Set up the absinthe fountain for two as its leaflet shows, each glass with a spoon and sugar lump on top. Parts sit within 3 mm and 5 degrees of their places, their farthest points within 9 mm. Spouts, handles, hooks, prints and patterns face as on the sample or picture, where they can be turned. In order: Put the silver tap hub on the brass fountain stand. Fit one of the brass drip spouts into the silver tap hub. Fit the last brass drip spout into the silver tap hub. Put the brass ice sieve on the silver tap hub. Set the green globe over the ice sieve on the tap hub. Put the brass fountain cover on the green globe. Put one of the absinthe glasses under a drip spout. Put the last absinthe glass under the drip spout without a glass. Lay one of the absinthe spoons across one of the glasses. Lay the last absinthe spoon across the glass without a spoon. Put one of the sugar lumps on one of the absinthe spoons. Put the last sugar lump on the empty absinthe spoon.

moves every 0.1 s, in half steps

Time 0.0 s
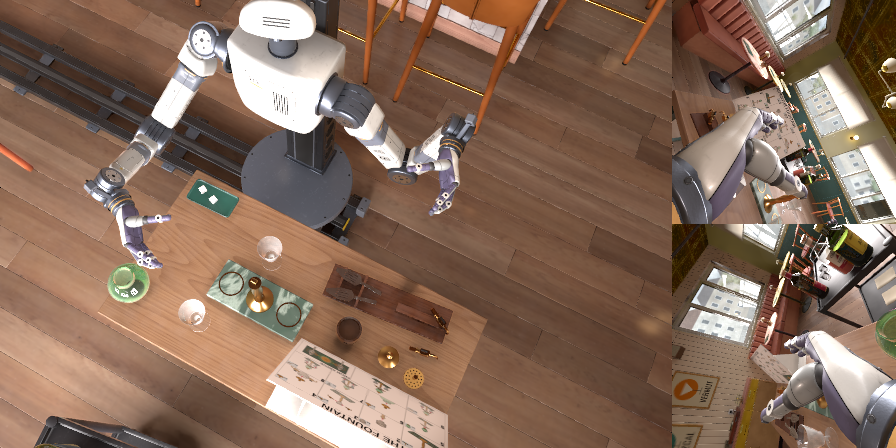C568 R411843376594483471477528407096t515488623i521606624m504606625r487607622l472604602e384895480 L573828408415485449450488586096t515512623i521394624m504394625r487393622l472396602e577912465

hold
R500494500
R500484500
R500476500
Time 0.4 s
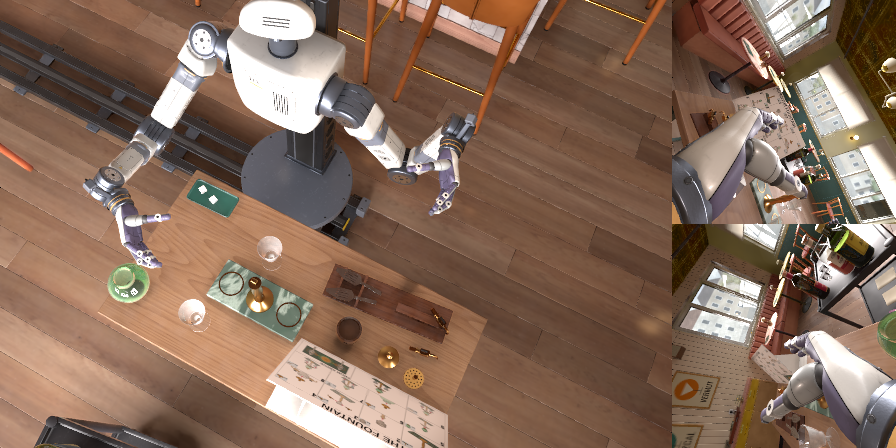C568 R411841376594483471477528407096t515488623i521606624m504606625r487607622l472604602e384894479 L573828408415485449450488586096t515512623i521394624m504394625r487393622l472396602e577912465

R500476500
R500482500
hold
hold
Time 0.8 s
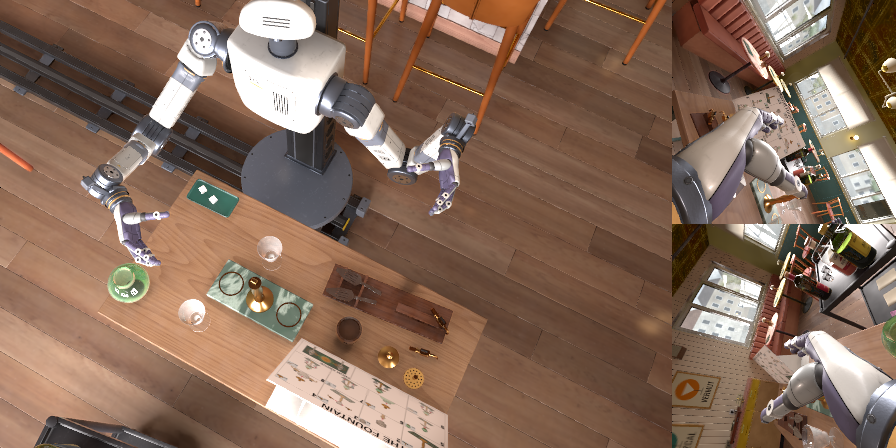C568 R411838376594483471477528407096t515488623i521606624m504606625r487607622l472604602e383892478 L573828408415485449450488586096t515512623i521394624m504394625r487393622l472396602e577912465

hold
B500501502
B500505512
B500512528
B500519545
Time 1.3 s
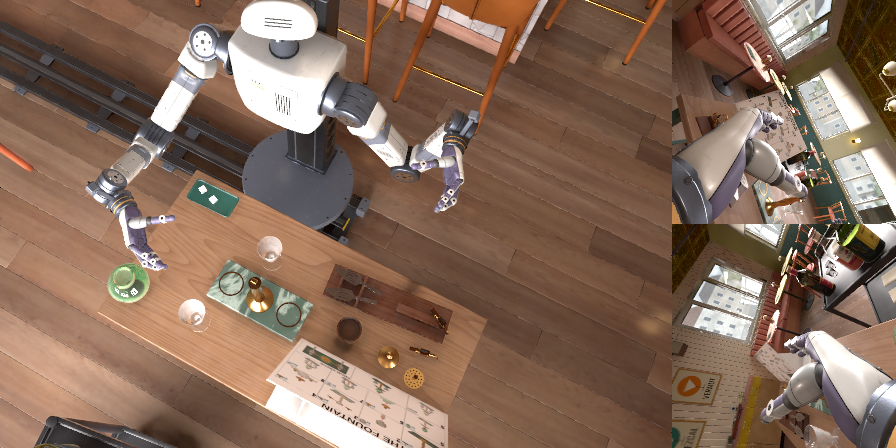C568 R415838374595483474479528406096t515488623i521606624m504606625r487607622l472604602e387892473 L576828409417486447448489585096t515512623i521394624m504394625r487393622l472396602e581912468

B501523556
B503525561
B503522556
B503518544
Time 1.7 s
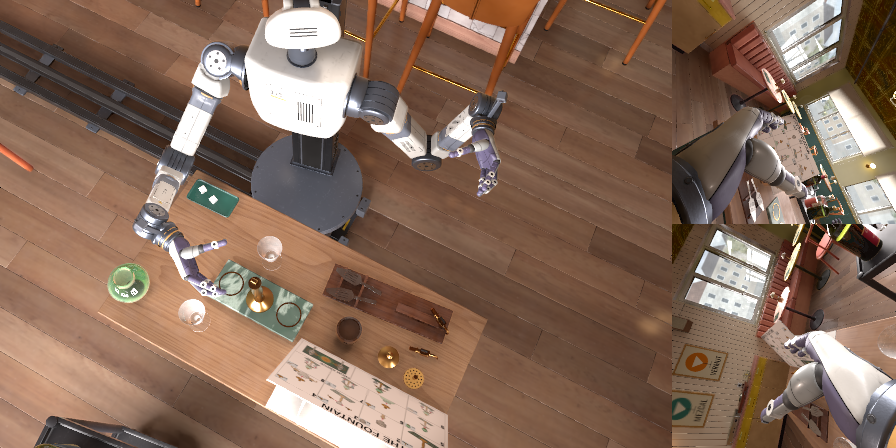C568 R454839357598483492497528404096t515488623i521606624m504606625r487607622l472604602e404892451 L606829422428485432433488573096t515512623i521394624m504394625r487393622l472396602e597912479

B503511528
B501504511
hold
hold
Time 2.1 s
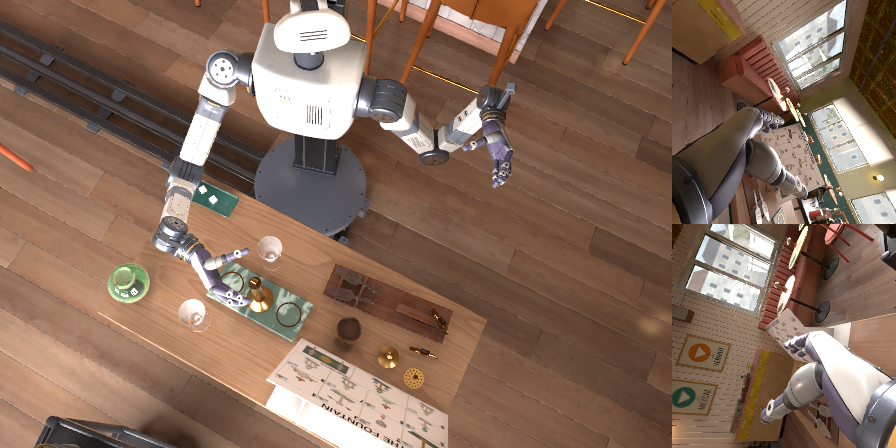C568 R464838353598483497502528404096t515488623i521606624m504606625r487607622l472604602e410892444 L612828426432485429429488570096t515512623i521394624m504394625r487393622l472396602e601912483

hold
hold
hold
hold
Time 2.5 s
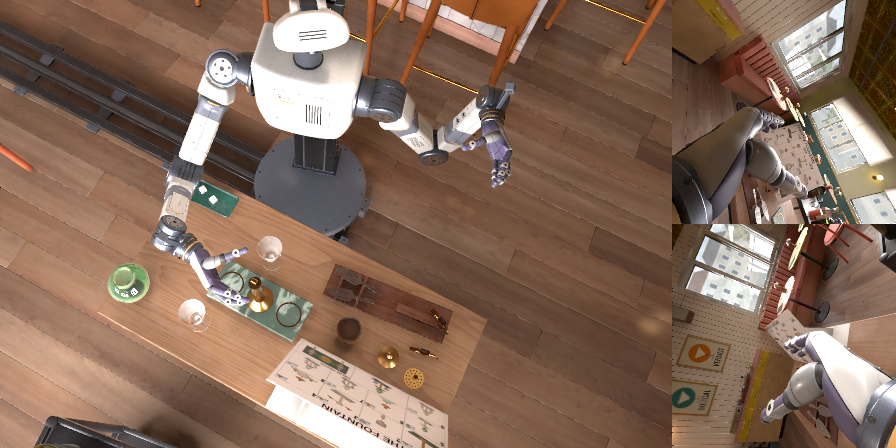C568 R464838353598483497502528404096t515488623i521606624m504606625r487607622l472604602e410892444 L612828426432485429430488570096t515512623i521394624m504394625r487393622l472396602e601912483

hold
hold
R495496503501500496500
R486492506503500490500
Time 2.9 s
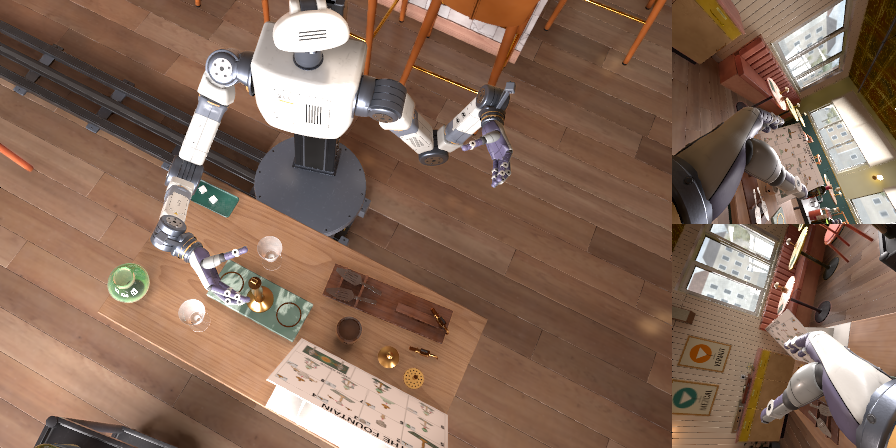C568 R463838354598481497502528404096t515488623i521606624m504606625r487607622l472604602e410892444 L612828426432485429430488570096t515512623i521394624m504394625r487393622l472396602e601912483

R476488509505502485500e484504512
R467482513506502479500e476504518
R457476516508502473500e472504523
R448472520510500467500e471506527
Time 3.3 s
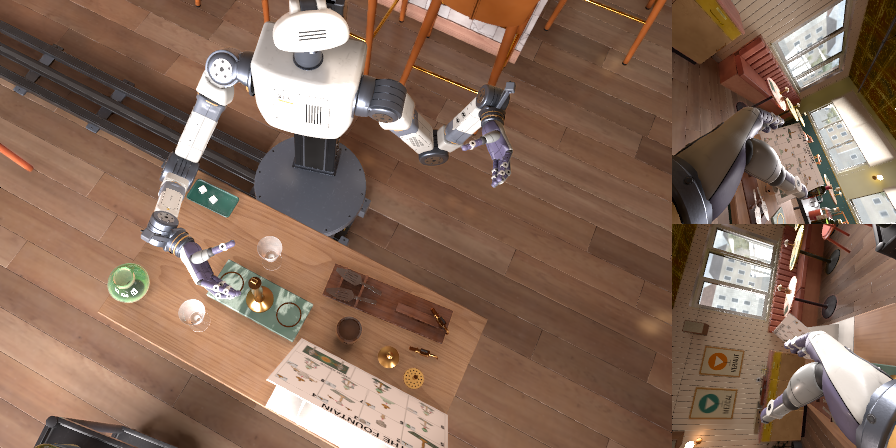C568 R457834356595469495505532405096t515488623i521606624m504606625r487607622l472604602e406893448 L612828426432485429430488570096t515512623i521394624m504394625r487393622l472396602e601912483

R440468526514500462500e467508532
R432462530515500459500e464508537
R422460535517498453500e460506542
R413456538518496447500e456506549
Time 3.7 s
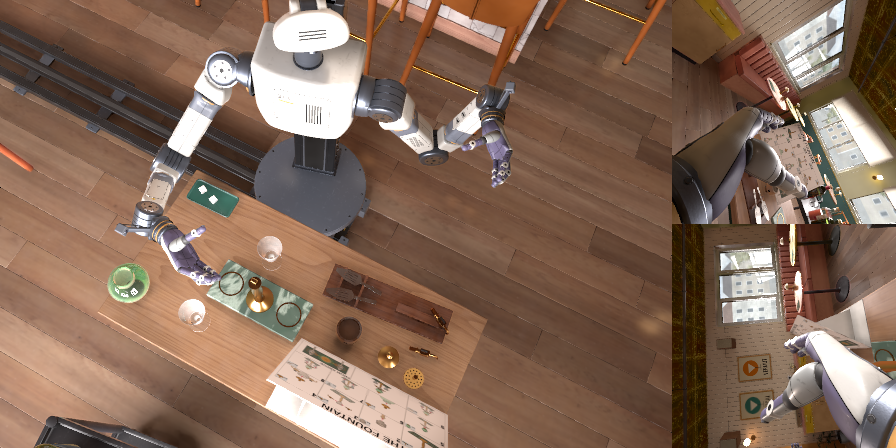C568 R442825362582443490516538409096t515488623i521606624m504606625r487607622l472604602e398895456 L612828426431485429430488570096t515512623i521394624m504394625r487393622l472396602e601912483

R407456543522494442500e455504553
R402454547523492438500e453500559
R397454550526488435500e451496565
R394454551528484429500e450490566
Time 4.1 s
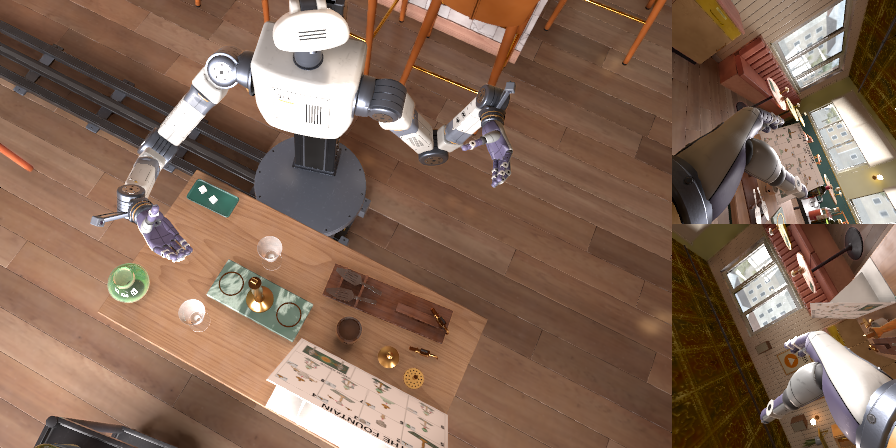C568 R418814372546414480542541419096t515488623i521606624m504606625r487607622l472604602e388894468 L612828426431485429430488570096t515512623i521394624m504394625r487393622l472396602e601912483

R393458549534480424500e449486570
R392464546538474417500e449480572
R397470544540470412500e453476573
R404476540542464410500
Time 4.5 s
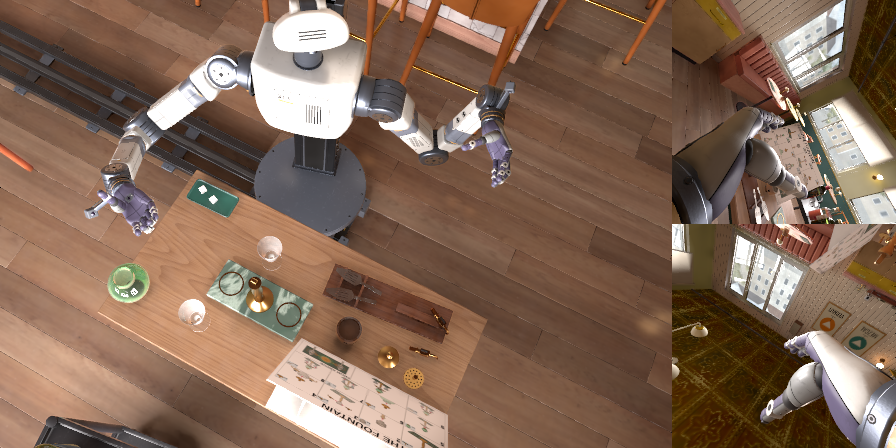C568 R395806381497409459576525440096t515488623i521606624m504606625r487607622l472604602e378890483 L612828426431485429430488570096t515512623i521394624m504394625r487393622l472396602e601912483

R414482534543460407500
R427490526543458407500
R444498520541460408500
R455502518541460408500
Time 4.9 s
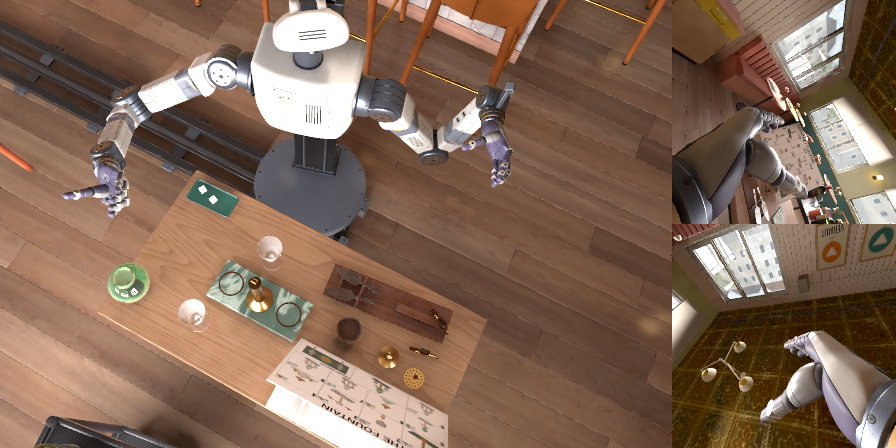C568 R379806385462441429592481466096t515488623i521606624m504606625r487607622l472604602e370882496 L612828426432485429430488570096t515512623i521394624m504394625r487393622l472396602e601912483

R468506515539458405500
R479508513539458405500
R491512510539462405500
R503512511539464405500e481444542
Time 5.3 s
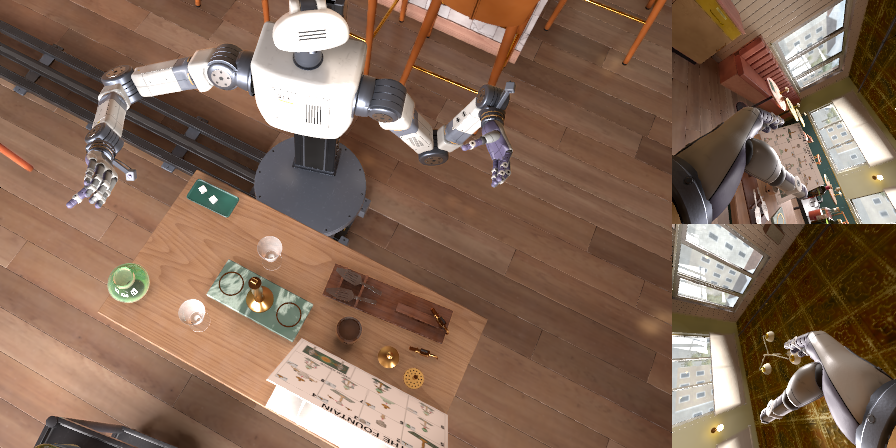C568 R375809386461485409575437478096t515488623i521606624m504606625r487607622l472604602e364871506 L612828426432485429430488570096t515512623i521394624m504394625r487393622l472396602e601912483

R514514510537466405500e483438535
R522516509536470409500
R529518509538474409500
R535518509540478412500e490438524
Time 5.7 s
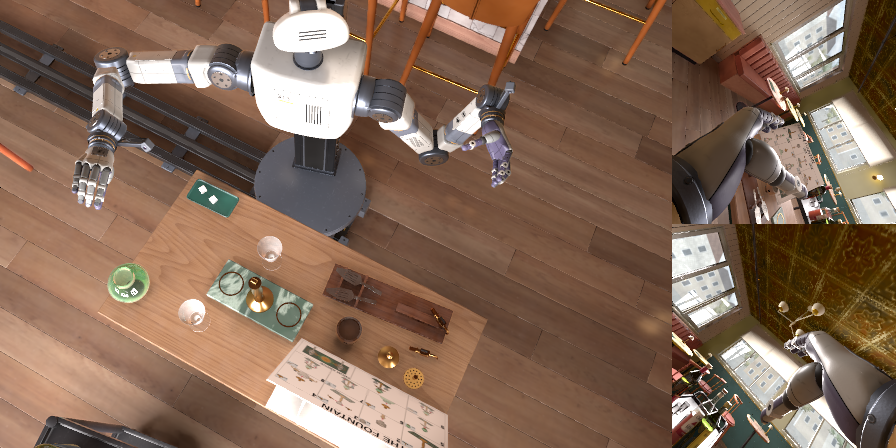C568 R381815389491534406520408465096t515488623i521606624m504606625r487607622l472604602e361859513 L612828426432485429430488570096t515512623i521394624m504394625r487393622l472396602e601912483

R539520510538484416500e492434525
R541522508539488420500e494434519
R543524509538490422500e496442511
R543522509537494428500e498446508
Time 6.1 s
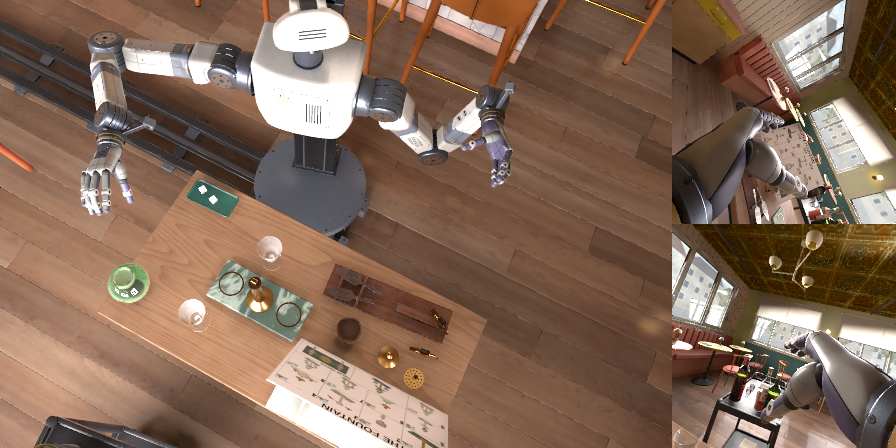C568 R391821391524553419474423442096t515488623i521606624m504606625r487607622l472604602e360846517 L612828426432485429430488570096t515512623i521394624m504394625r487393622l472396602e600912483

R543524509537498434500
R541524510538502438500
R538524512534504443500
R536524511532506449500e502462501
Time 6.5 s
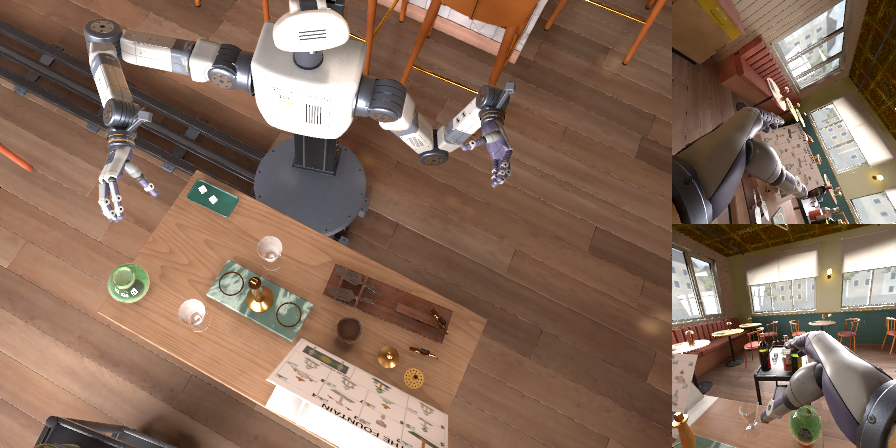C568 R400826394547556432447457427096t515488623i521606624m504606625r487607622l472604602e360835518 L612828426432485429430488570096t515512623i521394624m504394625r487393622l472396602e601912483

R533524510530506457500
R529522509528506463500
R527518508524506468500
R522516509521506473500
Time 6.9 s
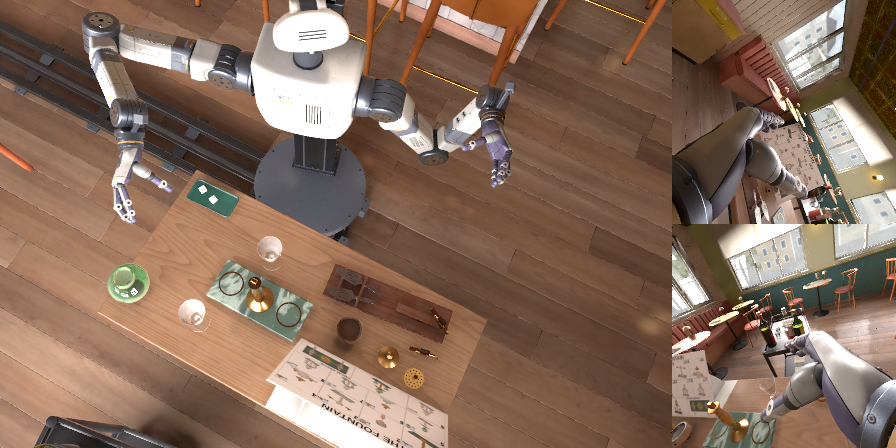C568 R407830396559554440436487425096t515488623i521606624m504606625r487607622l472604602e361828517 L612828426432485429430488570096t515512623i521394624m504394625r487393622l472396602e601912483

R517514507517506480500
R511510505513506485500
R510508503509504490500
Re499500496
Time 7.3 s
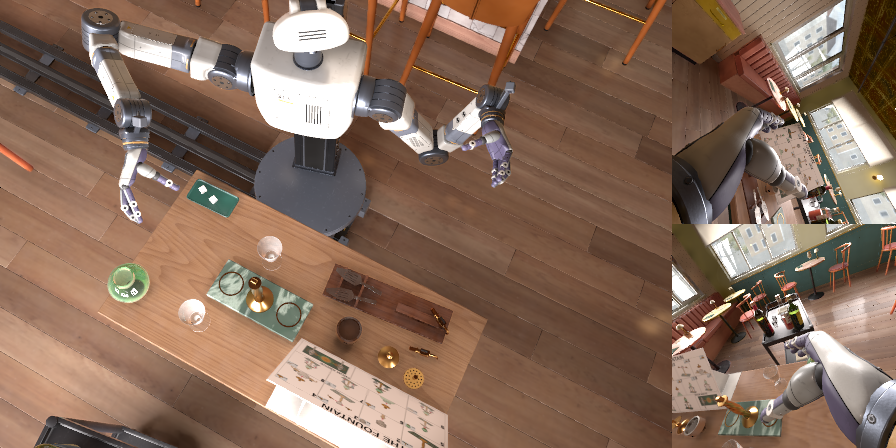C568 R409832397562553443432500426096t515488623i521606624m504606625r487607622l472604602e362824517 L612828426432485429430488570096t515512623i521394624m504394625r487393622l472396602e601912483

hold
hold
hold
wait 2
Li501500500r500505501
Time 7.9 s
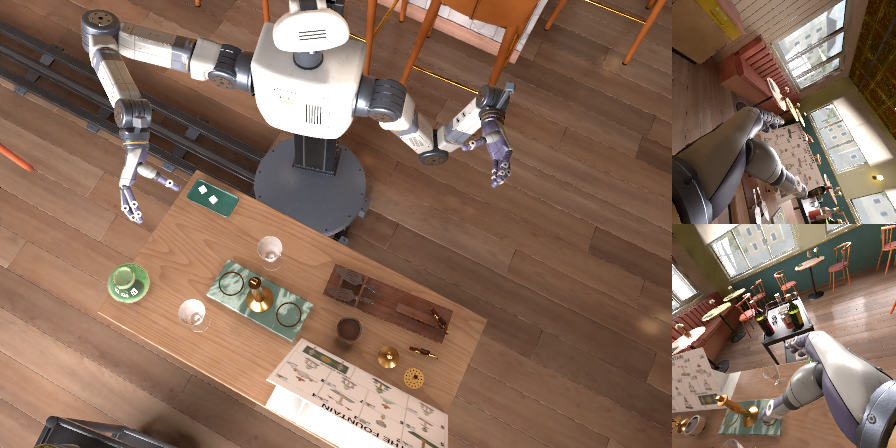C568 R409832397562553443432500426096t515488623i521606624m504606625r487607622l472604602e361825516 L612828426432485429430488570096t515512623i521394624m504394625r487393622l472396602e601912483

Lm501500500r500528499l501515506
Li502500500m502500500r501560478l505546502
Lr502558452l507563477
Lr504534448l506547454
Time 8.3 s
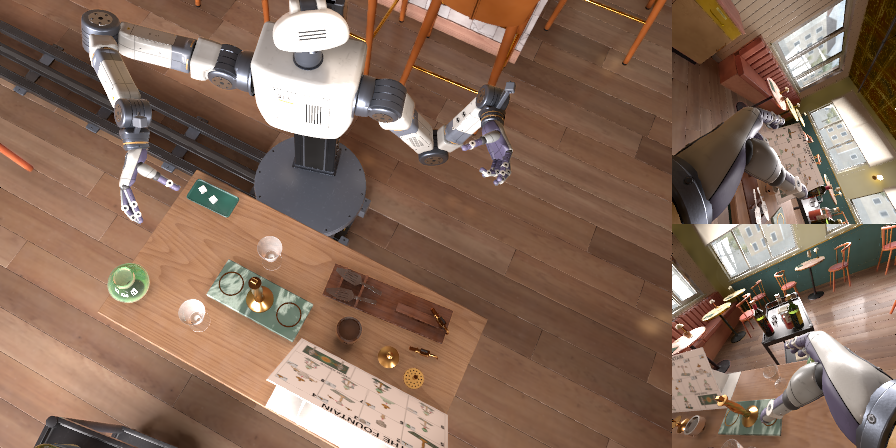C568 R409832397562553443432500426096t515488623i521606624m504606625r487607622l472604602e361825516 L612828426432485429430488570096t515512623i523395624m505394625r486441611l474429608e601912483

Lr502508467l504518458
Ll500500480
Ll501500496
L497502495t500495501i500507501m500505500r500500499l500500497
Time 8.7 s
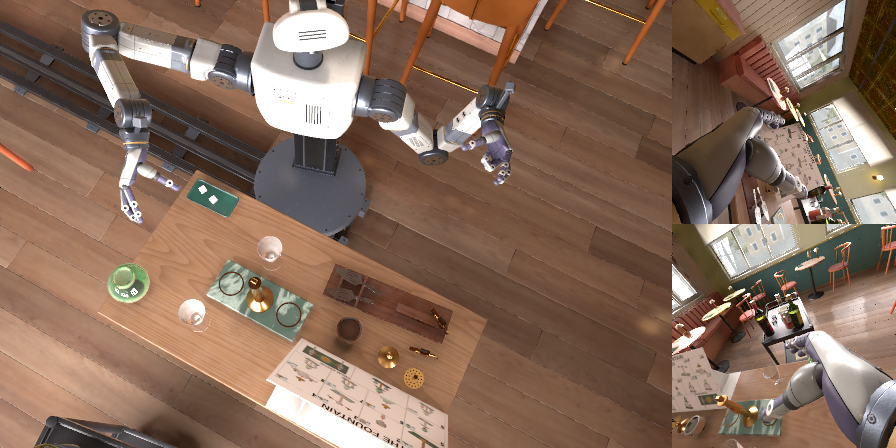C568 R409832397562553443432500426096t515488623i521606624m504606625r487607622l472604602e361825516 L612828426432485429430488570096t515512623i523394624m506394625r490460567l478461562e601912483

L493510483504502499500
L483520466509504499500m500505500
L473532446515508498500t500497501m500501500
L465542429520508498500t500491502i500503501m500503501r500499499l501500499
